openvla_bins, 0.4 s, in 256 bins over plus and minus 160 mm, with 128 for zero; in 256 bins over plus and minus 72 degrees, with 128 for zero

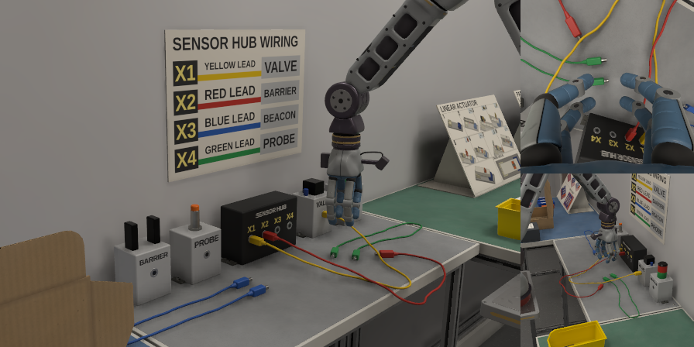R 181 91 1324, 0 97 23, -35 22 -91, 34, tips 19 -25 146, 18 25 146, -18 25 146, -18 -25 146. Camera 513, 1 -97 -24

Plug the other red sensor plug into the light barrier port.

200 144 145 129 103 123 69 128 128 128 128 128 128 128 128 128 128 128 128
